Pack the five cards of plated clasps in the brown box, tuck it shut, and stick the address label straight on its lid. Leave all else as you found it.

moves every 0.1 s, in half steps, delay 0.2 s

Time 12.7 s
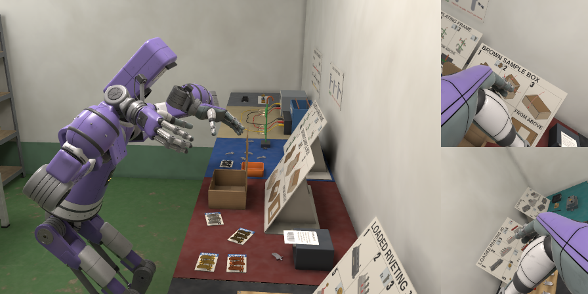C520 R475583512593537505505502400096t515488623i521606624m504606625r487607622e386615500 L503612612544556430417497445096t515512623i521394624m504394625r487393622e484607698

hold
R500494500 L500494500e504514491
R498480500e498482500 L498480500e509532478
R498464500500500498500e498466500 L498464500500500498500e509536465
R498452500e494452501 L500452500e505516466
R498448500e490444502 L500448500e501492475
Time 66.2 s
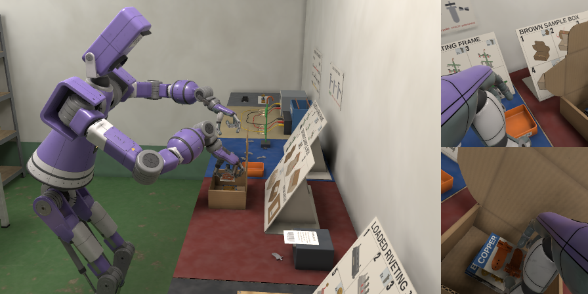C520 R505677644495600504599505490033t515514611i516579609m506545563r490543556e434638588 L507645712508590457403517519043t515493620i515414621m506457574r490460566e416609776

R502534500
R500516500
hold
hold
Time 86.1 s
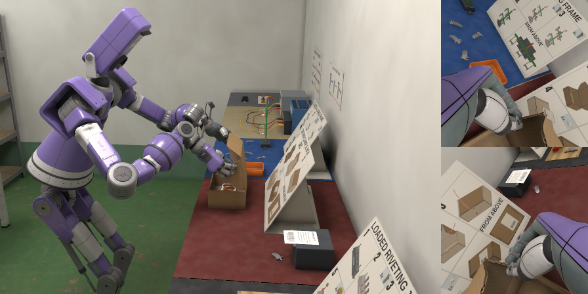C520 R507648617577547544523544413001t512536625i520548623m505555625r487559622e418642567 L512648671566547442460456419001t512465625i517452624m504446625r487443623e436642738

R484520515525524480500r501491496e456568555 L482520487474476486500e444570452
R479526511522514472500t511535484i500495498r501491496e433564538 L478526491472486478500t510465485i502507498e427564475
R477530508517504467500t512536484i500497499r501492496e412562523 L475530498475496471500t511465485i501505498r500508497e410562493
R477534506517496463500e396558522 L476534500479502465500e395558500
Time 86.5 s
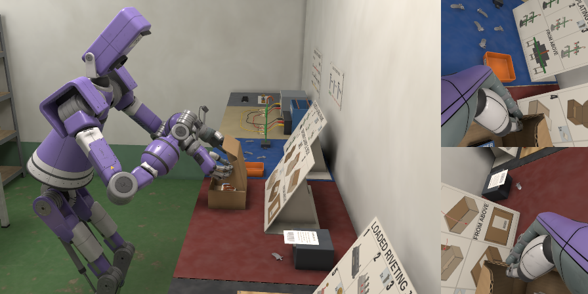C520 R503651619589531534514552416002t511534625i520547623m505556625r488561622e410655578 L508650670580531449469448421002t510467625i519454624m504445625r488441622e426656729

R478534503512492460500t513536484r500492497e390550523 L478536501482506462500t513464484i500503498r500508496e389550499
R480534503508492460500e393540530 L480534503486508464500t514463484i500500499e390540492
R480536503504490459500t515536484m499490497r499492497e397534542 L480536503488510461500e392534482
R480534503504490459500e403528555 L482534501490510461500i500499500r501507497e395528463
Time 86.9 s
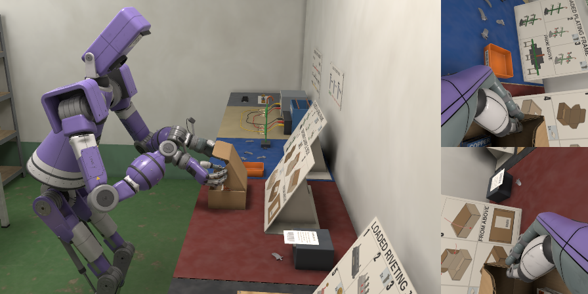C520 R499656619593504536529550418003t511534625i520547623m505558625r489563621e389666584 L503656671584504446454451426003t510468625i520456623m504444625r487440622e404666728

R482530505503490465500e415524578 L484530498491510467500t515462483e401526436
R486528504504490473500t516537483i500499499m500488495r500492497e428518598 L486526498492508475500e408518413
R490518503504492485500e457508567 L492518499494506487500e444508438
Re483502523 L498508498495506495500t516462483r500507497
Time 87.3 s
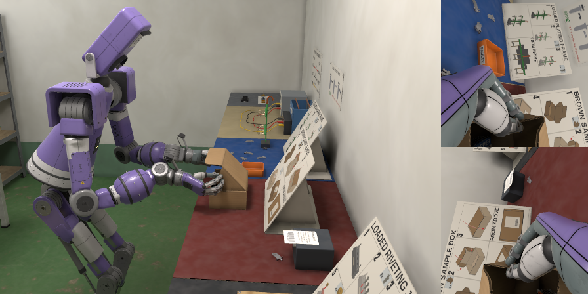C520 R495661619591484539542540418004t511534625i520547623m505559626r488565621e371672601 L500661671580484443442460429004t510468626i520455623m504443625r488439622e383672715

R499506504
R501504504506494499500t517537483i500498500r499492497
hold
R498502502t514529489i500499500m499490497r499494498 Lt513470489i501499500m500507498r500505498
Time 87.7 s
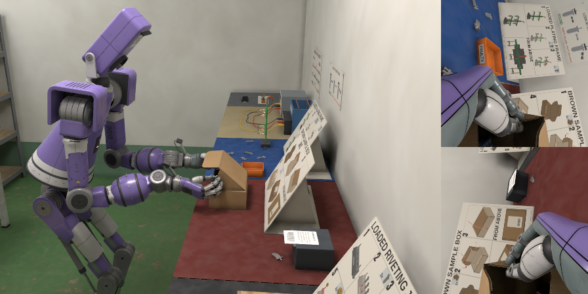C520 R494662619590481540544537418004t511535625i520548623m505559626r489565621e369672606 L500662671579481442439463430004t511468625i520455624m504443625r488438621e380672711

Rt505510497i500500499m500496499r500498500 L498502498t505490498i500500501m500502500r500502499
Rt500499500i500501499m500501500r501500500 Lt500501500m500499500r500499500
R496504501t500499500i500501500r500501500 L498502500t500501500i500499500m500499500r500499500
Rt500498500i500502500m500502500r500502500 L498502500t500502500i500499501m500498500r500498500
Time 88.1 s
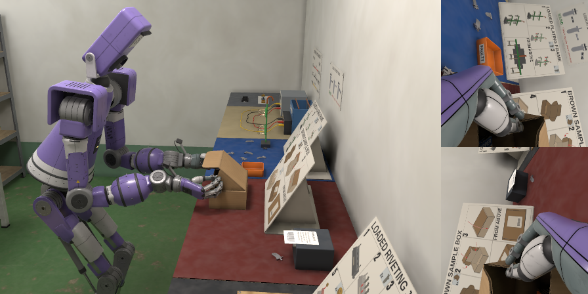C520 R494662619589480540545539420006t511533625i520549623m506561626r489566621e369672606 L499662671579480442439462431006t511469626i520453624m504442625r488437621e380672711

Rt500498500i500502500m500502500r500502500 Lt500502500i500499501m500498500r500497500
R494502499t501494499i500508500m500505499r500506500 L494502503t501504500i499494501m500494500r500494500
R478504491t502491499i500514501m499510499r500508500 L482506515t503507499i500481500m500489500r500489500
R463506481t503488499i500522501m499515499r499514500 L467508525t503510499i500473499m500485500r500485500
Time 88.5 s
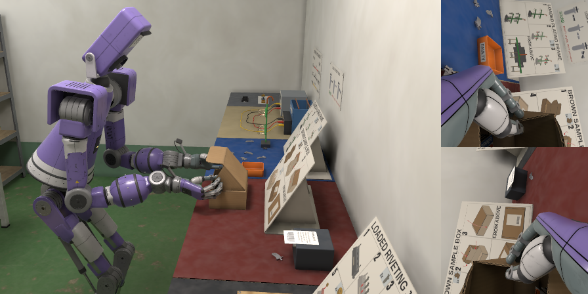C520 R493662619589479541546539421012t511531625i520552623m506564626r489569621e368672605 L499662671578479441438461432011t511471626i520451625m504439626r488434621e380672712

R456494474494496501500t502486499i500522501m499516500r499515501 L464506530508504501500t503513499i500473498m500485500r500484500
R459480470486492504500t502489500i500516501r499513500e464484437 L470502531517508504500t502515499i500478499m500484500r500484500
R478458477479488507500t501494500m499503500r499506500e491480414 L486496526525512504500t501516500i501484501m500482500r500483500e499484573
R498444488473484510500r500500499e522478404 L497492519529516504500t501513500i501489501m500486500r500487500e515484571
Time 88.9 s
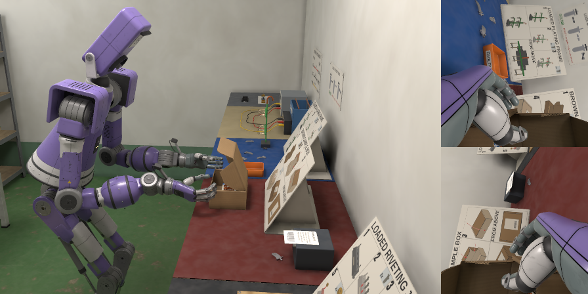C520 R484660614587485546549535420050t514515624i521578625m504581625r488588622e360670597 L491663678576486436436466431053t515487624i520419625m504418626r488412622e374670721

R508446497472482512500m500498500r500497500e537478411 L504490516533518505500t500507500m500493500r500493500e527482573
R511452504470480513500r500496500e548472416 L506486513535518505500m500500499r500499500e535476574
R514456510470480513500r500496500 L506484511533518505500m500502500r500503500e544468580
R516458510470480513500r500496500 L508486511533518505500r500504500
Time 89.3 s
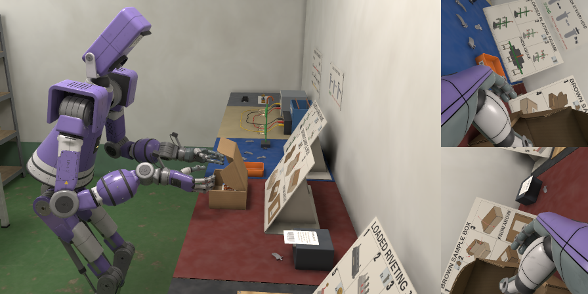C520 R485650614582501558556524421050t515514624i521579625m504580625r488585622e366665578 L492662681568503427429479433072t515496625i521410626m504408625r488403622e379666737

R516458510470480513500r500496500 L510486511533518507500r500505500
R516458510470480513500 L508486511533518507500r500504500
R516460510470480513500 L508486511533518505500
R518458511469482511500 L507486509533518505500
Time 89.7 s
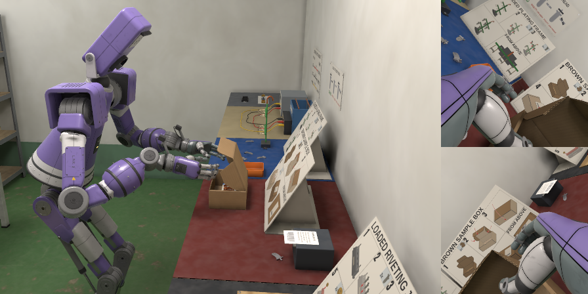C520 R488642617571523566565512425050t515514624i521579625m504580625r488581622e381655561 L493660682557525422421491439071t515496624i521410626m504410626r488408622e391656754

R520458511469482511500 L509486509533518505500
R520460513470480513500e571440471 L509488509533518505500
R520464515470480513500e572442481 L509488509533518507500
R523466519470480513500e570450494 L509488509533518507500
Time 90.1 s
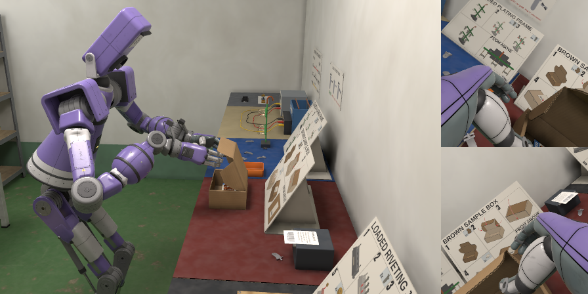C520 R492634619559544568575502433050t515514624i521579625m504579625r488580622e396643554 L494658684546545424414502449071t515496624i521410626m504410626r488409622e401643765

R524468523472480512500 L511488508533520505500
R524468525472482512500 L513488508531522505500
R524476527470482513500 L513494506529522506500
R525476533470480513500 L517492506529524506500
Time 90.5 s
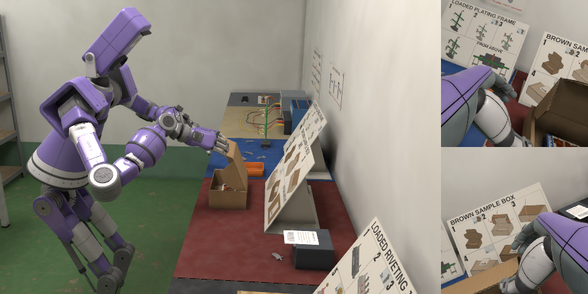C520 R497628624543566562584496446050t515514624i521579625m504579625r488580622e411634554 L496656686531567433406510466071t515496624i521410626m504410626r488409622e411631769

R523482535470482513500 L519496505527526506500
R524486537469482511500 L523498505527528506500
R522488537469480511500 L527506502521530507500
R522490537472482512500 L532512497515532508500
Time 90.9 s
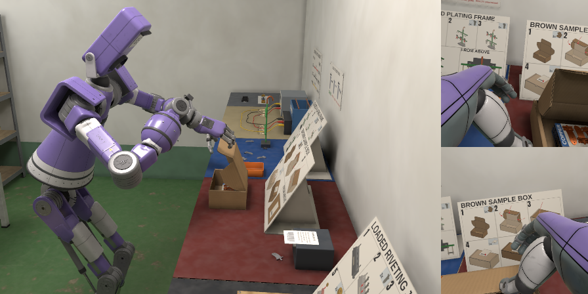C520 R501625632528582550592493460050t515514624i521579625m504579625r488580622e426626561 L500656688516581443401511488071t515496624i521410626m504410626r488409622e418624770

R522492539472482512500 L538520494505534507500
R520496541470482513500 L542526494495536509500
R520498541469482511500 L545532493487534510500
R520500541471482510500 L547534491483532509500
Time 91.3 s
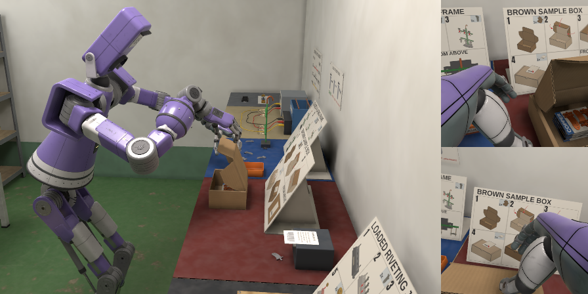C520 R505624640513593533597495475050t515514624i521579625m504579625r488580622e437617572 L508661686496582443401504513071t515496624i521410626m504410626r488409622e426622766

R523506545472480512500 L547536489483532509500
R524512549471482510500e533462560 L547536487483530509500
R519524544481490507500 L544538481483528509500
R515530534492496503500 L538542472483528509500
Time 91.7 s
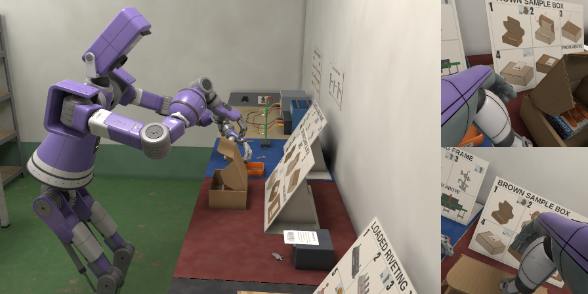C520 R510626649502599514599500489050t515514624i521579625m504580625r488580622e446609584 L517669683476573436407500536071t515496624i521410626m504410626r488409622e436628753

R509524521 L522542460489520506500
L506538457496508503500
L498524474
L497510490
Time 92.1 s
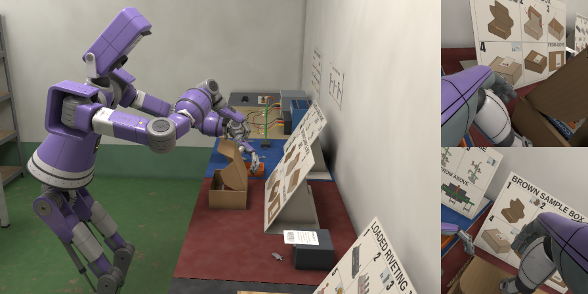C520 R511630652501599512599501489050t515514624i521579625m504579625r488580622e447609589 L521675676465567434412500547071t515496624i521410626m504410626r488409622e446632735

L500502500
L502502502500500500500
hold
hold
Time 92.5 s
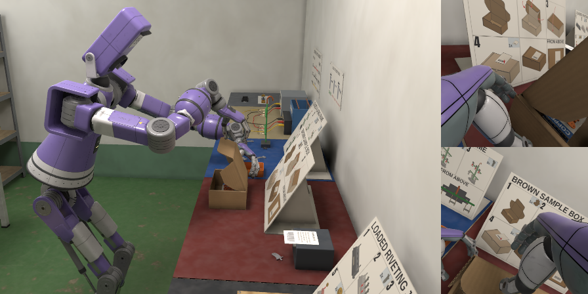C520 R511630652501599512599500489050t515514624i521579625m504579625r488580622e447609589 L520677675465567434412500547071t515496624i521410626m504410626r488409622e446632734

R500516500 L497500494
R496532501500498500500 L494502487
R486538502 L491506483
R476536504 L492506487
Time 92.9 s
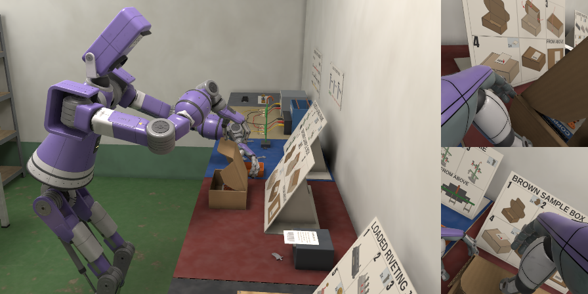C520 R511634652501599512600500490050t515514624i521579625m504579625r488580622e447611589 L520677673465567434412500547071t515496624i521410626m504410626r488409622e446633734

R474538502500500498500 L493504493
R474540502499500496500
R476542502499500492500 L500500500
R478542501498500486500t500498500e485526482
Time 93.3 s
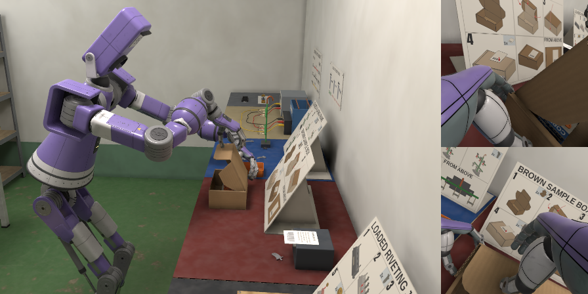C520 R505642653503599512600498490049t515515624i521579625m504579625r488580622e444617586 L518678672465567434412500547072t515496624i521410626m504410626r488409622e445634735

R478544501497500478500
R474548502498500472500r500499500
R474550504497500468500t500501500m499500500r500499500
R480546503497500466500t501509500i500497500m500499500
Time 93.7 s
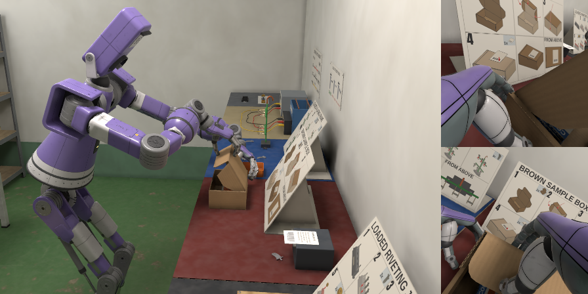C520 R501650653521597510598480490054t515511624i521580625m504580625r488580622e440624582 L518678671465567434412500547072t515496624i521410626m504410626r488409622e445634735

R486550502498500470500t501511500r500499500
R492548501498500476500m500498500
R496548501498500486500t501507500i500497500r500498500e483524496
R496544501t501506499m500499500e490514500
